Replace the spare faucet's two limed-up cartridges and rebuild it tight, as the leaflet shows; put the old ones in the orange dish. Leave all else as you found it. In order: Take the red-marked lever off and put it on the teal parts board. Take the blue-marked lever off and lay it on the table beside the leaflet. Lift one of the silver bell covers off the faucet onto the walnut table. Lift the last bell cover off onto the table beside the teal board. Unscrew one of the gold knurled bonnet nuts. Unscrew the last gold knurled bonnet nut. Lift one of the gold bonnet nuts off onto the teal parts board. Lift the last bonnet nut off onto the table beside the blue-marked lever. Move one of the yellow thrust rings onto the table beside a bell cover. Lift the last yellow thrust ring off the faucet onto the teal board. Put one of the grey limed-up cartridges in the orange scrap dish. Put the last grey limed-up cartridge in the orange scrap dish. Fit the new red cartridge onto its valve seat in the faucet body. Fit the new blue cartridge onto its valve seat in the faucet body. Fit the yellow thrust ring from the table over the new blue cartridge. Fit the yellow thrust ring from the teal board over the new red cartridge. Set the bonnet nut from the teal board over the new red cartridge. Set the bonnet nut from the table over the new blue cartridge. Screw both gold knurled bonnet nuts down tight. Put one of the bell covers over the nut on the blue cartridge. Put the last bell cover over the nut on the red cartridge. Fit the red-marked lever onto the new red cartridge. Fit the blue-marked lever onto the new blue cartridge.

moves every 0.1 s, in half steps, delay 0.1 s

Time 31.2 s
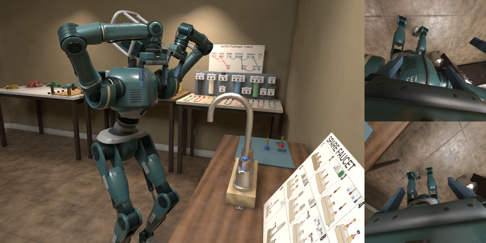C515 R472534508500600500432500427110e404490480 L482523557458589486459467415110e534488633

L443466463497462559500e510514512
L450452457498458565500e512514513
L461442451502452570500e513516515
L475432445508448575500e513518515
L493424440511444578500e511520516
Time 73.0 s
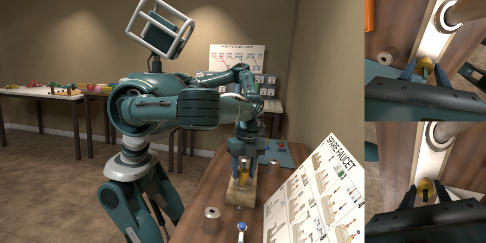C515 R553597435500600500600500493047e510527376 L568596484499600500406499534047e573521556

R500500500500614500500e501490502 L500500500501614498500e502512501
R500500500500614500500 L500502500502614499500
R500500500499614498500 L500500500500614500500
R500500500499614498500e501490502 L500500500500614500500e501510504
R500500500500614500500 L500500500499614498500
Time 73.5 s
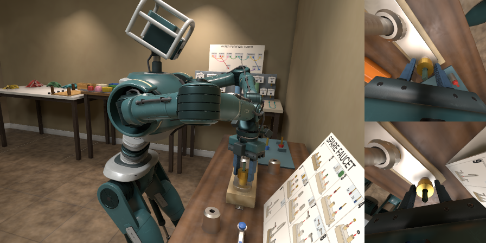C515 R553598435500600500553500415047e510526376 L568596484500600500472500596047e574525557

R500498500500614500500 L500500500501614498500
R500500500500616500500e499490502 L500500500501614498500e502510501
R500500500499616498500 L500500500500616500500
R500500500499614498500 L500500500500616500500e501508504
R499500498499602498460 L500500500500602500460
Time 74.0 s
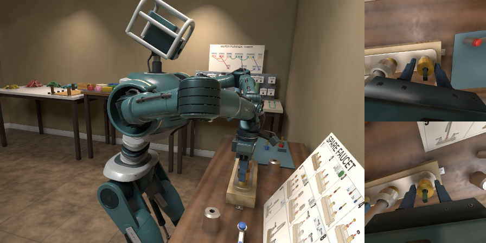C515 R553597435500600500453500412047e510523377 L568596484500600500569500572047e575527557

R501500498500546500460 L500500500500546500460
R500500500500480500460 L500500500500480500460
R500500500500428500463e500502500 L500500500500428500463e499490496
R500500500501400502500 L500500500500400500500
R498500501501388502500 L500500500500388500500e498488494
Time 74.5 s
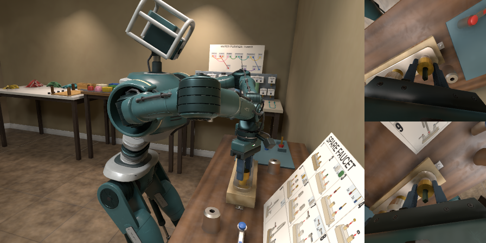C515 R553597435500600500437500422036e510523377 L568596484500600500582500557036e575528557

R498500499501384502500 L500500500498384501500
R498500499499384502500e499506498 L500500500498384501500e498486499
R498500499499386502500 L500500500499386502500
R498500499499386502500e500504500 L500500500498386501500e498488499
R498500499499386502500 L500500500496386501500
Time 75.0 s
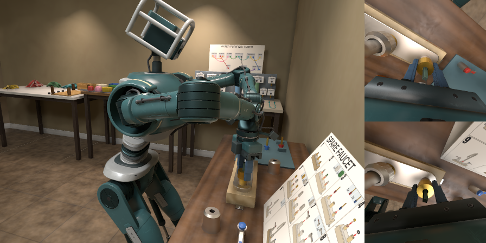C515 R553597436501600500544500410036e510525376 L568596484500600501482499598036e574524556

R499500498499384502500 L500500500496384501500e496486501
R499500496499384502500 L500500500496384501500
R499500496499386502500e502504501 L499500498498386501500
R499500496499386502500 L499500498498386501500e496484499
R499500496499386502500 L500500500498386501500
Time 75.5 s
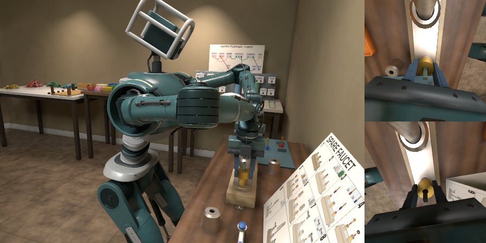C515 R553597436501600501599499483036e510527376 L568596484500600501410499543036e573521555

R501500498498386501500e502508499 L500500500498386501500
R501500498498386501500 L500500500498384501500
R501500498498386501500e502502501 L499500498498384499500e493480498
R501500498498386501500 L499500498498386499500
R501500498498384501500 L499500498496386499500e493478498
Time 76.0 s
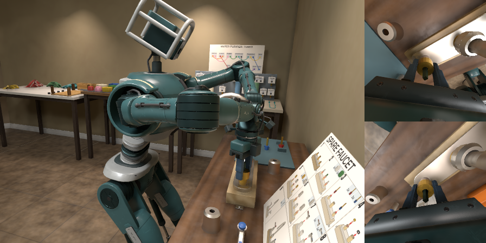C515 R553597436500600501556499583036e510529375 L568596484500600501424500435036e572516554

R501500498498384501500 L499500498496386501500
R502500499498386501500e505502503 L499500498498386501500e492478494
R502500499498386501500 L499500498496386501500
R502500499498392501500 L499500498496392501500e491478497
R502500499498432501500 L499500498496432501500
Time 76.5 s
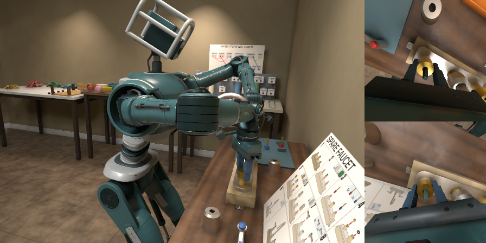C515 R553597435500600501456499590036e510531375 L568596484500600501517501402036e570510552

R502500501498474501500 L499500498498474499500
hold
hold
R502500499499522498511 L499500498498524499511
R502500499499548498500e501492504 L499500498498550499500
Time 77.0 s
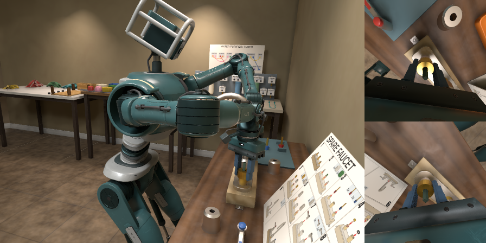C515 R553597435500600501439499579036e510531375 L568596484500600501538501407036e570509551

R500500500498580501500 L500500500498578499500
R500500500498602501500 L501500502500600500500e507518510
R500500500499612498500 L501500502502612499500
R500500500499614498500 L502500499501614498500
R500500500500614500500e501492502 L500500500499614498500e506520507
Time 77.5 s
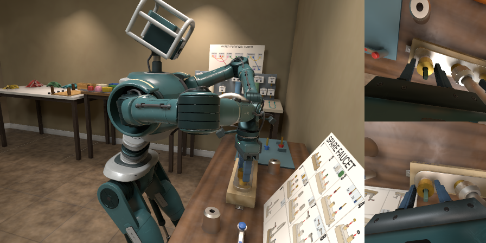C515 R553597435501600500517500598047e510530375 L568596484500600500456500410047e572515554

R500500500500614500500 L500500500500614500500
R500500500499616498500 L500500500502614499500
R500500500499616498500e501492502 L500500500501614498500e503512503
R500500500500614500500 L500500500501614498500
R500500500500614500500 L500500500502616499500
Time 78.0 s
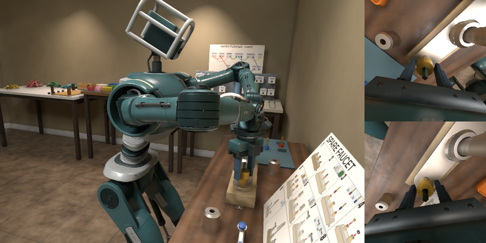C515 R553597435500600500590500544047e510528376 L568596484500600500402500482047e573519555

R500500500500614500500e501490502 L500502500502616499500e505516503
R500500500500614500500 L500502500500614500500
R500500500499614498500 L500500500500614500500
R500500500499616498500e499490502 L500500500499614498500e501510504
R500500500500616500500 L500500500501614498500
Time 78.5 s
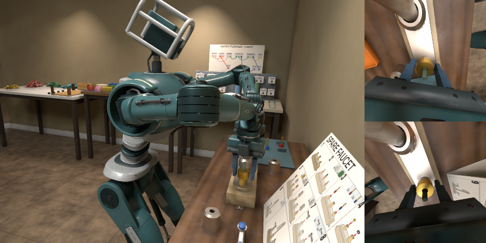C515 R553597435500600500577500436047e510526376 L568596484500600500444500583047e574524557

R500500500500614500500 L500500500501614498500
R500500500499614498500e499490502 L500500500502614499500e504508505
R500500500499614498500 L500500500500614500500
R498500501500614500500 L500500500500614500500
R500500500500616500500e499488502 L500500500499616498500e502510501
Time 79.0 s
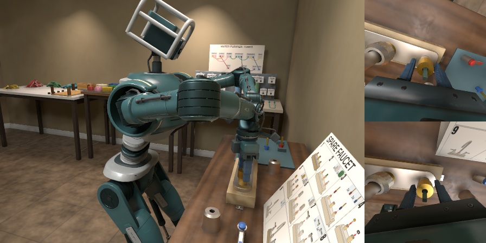C515 R553597435500600500483500401047e510524377 L568596484500600500543500590047e575527557

R502500499499616498500 L500500500501616498500
R500498500499602498460 L500500500501604498460
R499500498500546500460 L500500500500546500460
R499500498500480500460 L500500500498480501460e498494501
R500500500500428500462e497500497 L498500501499426502490
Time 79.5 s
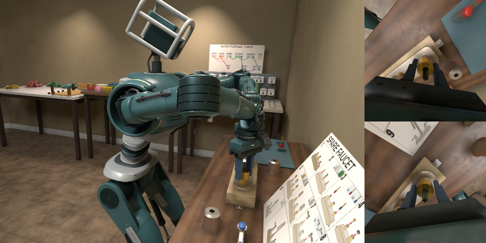C515 R553597435500600500422500437037e510522377 L568596484500600500592500539036e575528558

R498500499501398502500 L498500501501398502490
R498500499501386502500 L498498501501388502490
R498500499501384502500e499508496 L498498501498386501500e498488499
R498500499501384502500 L498498501498384501500
R498498499499384502500 L498498501499384502500e497488497
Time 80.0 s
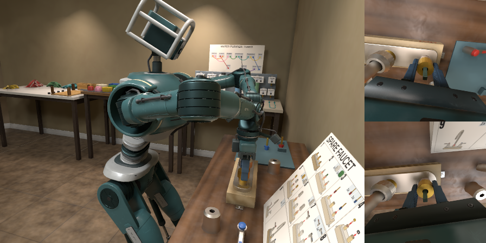C515 R553597436500600500504500400036e510524377 L568596484501600501523499597036e574525557

R497498497499384502500 L498498501498386501500
R497498497499384502500e499506498 L499496498496386501500e496484501
R497498497499384502500 L499496498496386501500
R497498497499384502500e499504498 L499496498496384501500e496484501
R499498496499384502500 L500496500496384501500
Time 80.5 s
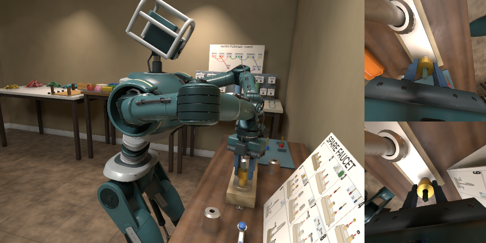C515 R553597436501600500583500444036e510526376 L568596484500600501435499576036e574523556

R499498496499384502500e500504500 L500496500498386501500e496486501
R499498496499384502500 L500496500498386501500
R499496496499384502500 L499496498498386499500e493478498
R501496496498384501500e500502500 L499494498498384501500
R501496496498384501500 L499494498498386501500
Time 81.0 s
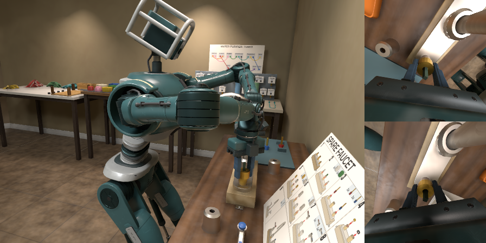C515 R553597436500600501585499553036e510528375 L568596484499600501404500472036e572517555

R501496498498384501500 L500494500498386499500e494480500
R501496498498384501500 L500498500498386501500
R501498498498384501500e500502500 L500500500498384501500e492478494
R502500499500384500500 L500500500499384502500
R502498499500386500500 L500498500499386502500e489474491
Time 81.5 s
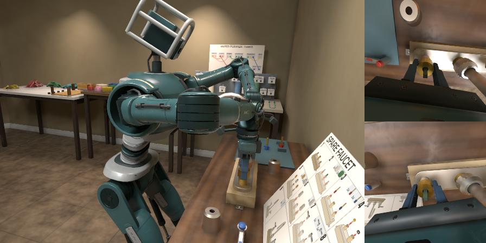C515 R553596435500600500496500600036e510530375 L568595484500600500477500403036e571512554

R500498500501394502500 L500498500500394500500
R500498500500432500500 L500500500500432500500
R500500500500474500500 L500500500
hold
L500500500500500500500
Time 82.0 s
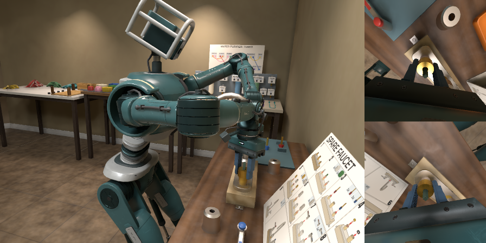C515 R553596435500600500439500579036e510531375 L568595484500600500537500407036e569509552

hold
R500498500 L500498500
R500492500500504500500e498488501 L500488500500506500500
R500480500500510500500 L500474500500512500500
R501462502500520500500 L500458500500518500500
R499448502500530500500 L500444500500524500500
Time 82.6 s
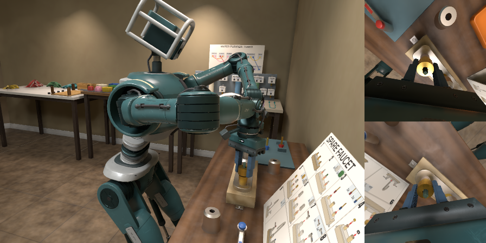C515 R553592435500600500445500584036e510528375 L568590484500600500530500405036e568508554

R500440500500534500500 L506440505500530500500
R499442496500536500500 L516448512502532499500
R495460483500536500500 L535470525502530499500
R492482465500536500500 L553494537500530500500
R487508443500534500500e454504470 L566514547500532500500e502524543
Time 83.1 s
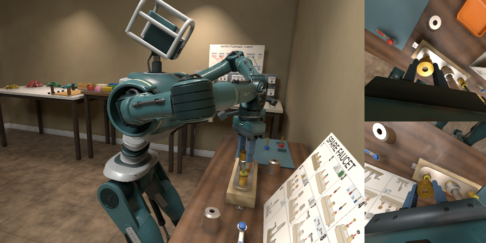C515 R552581433500600500472500596036e507524375 L573580488500600500505500400036e567507559

R483526430500534500500e444514465 L574522553502532499500
R482534426500536500500e442522465 L577528556502532499500
R483538428500536500500e445524470 L575530555501532498500
R486542438500536500500 L570536552501532498500
R489548449500534500500 L564540546502532499500
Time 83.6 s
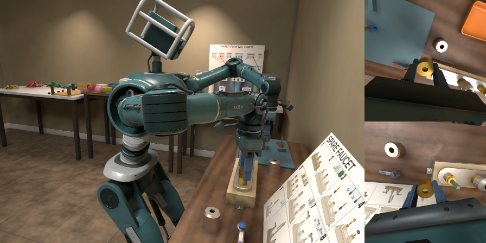C515 R548588415500600500504500600036e493528366 L592586501500600500476500403036e568515570

R492562461498534501500 L553554537502532499500
R493574471498536501500 L540564528499530498500
R495580485499536498500 L524576518499530498500
R498580494499534498500 L511580509500528500500e511536495
R501566498500526500500 L505570503502522499500e509524489
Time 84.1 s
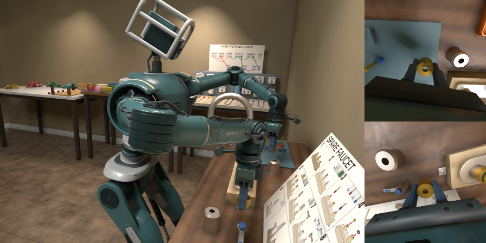C515 R546606407500600500536500593036e488536363 L603603509500600500450500414036e570525573

R502548499500518500500 L502552499500516500500
R500530500 L498534501
R500520500499504498512 L498522501500502500512
R500510500 L500510500
R500504500500500500500
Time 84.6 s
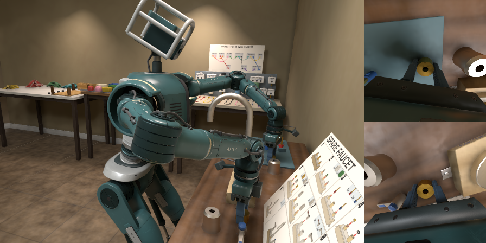C515 R547617407501600500547500588036e489540363 L603614509499600500442500419046e572530571

hold
hold
hold
hold
hold
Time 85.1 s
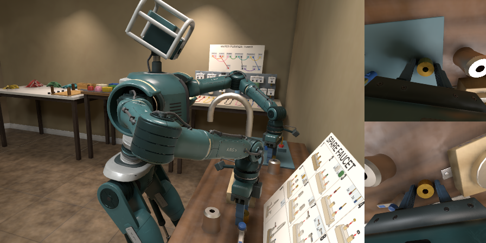C515 R547617407500600500547500588048e489540363 L603614509499600500442500419048e572530571

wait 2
R501488502500504500500e498488499 L499486498499504498500
R501472502500510500500 L499468498499510498490
R501442502500520500500 L497440497500516500500
R499422504500530500490 L489424493501522502500
R502414514500534500500 L473418481500528500500
R503416524501534502500 L460424472500530500500e491462497
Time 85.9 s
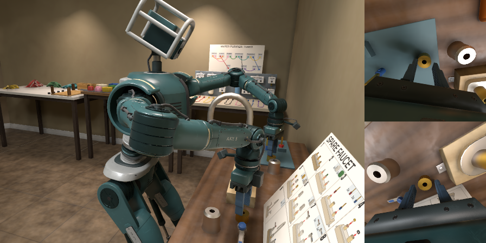C515 R547604408501600500561500579042e488535363 L602600508500600500431500428038e570524573

R508418535501534502500e520460513 L447432463500530500500e492460488
R511420543500536500500e528454519 L442438459500532500500
R510428549500536500500 L436442454500532500500
R512442555500536500500 L431448452501530502500
R516458568500536500500 L428460448501530502500
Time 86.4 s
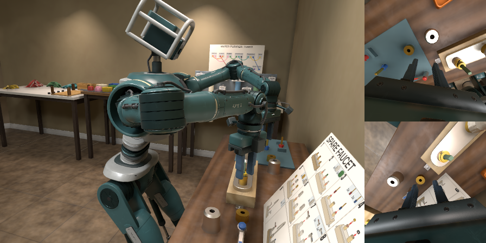C515 R549583418501600500583499555038e495524368 L587583498500600500413500451038e569515568

R519476578498536501500 L428472448500530500500
R517500570500536500500 L432490453500532500500e503482460
R513522552500536500500 L439510457501532502500e505490461
R507544529500536500500 L457534469501530502500
R504556513500536500500 L476550482500530500500
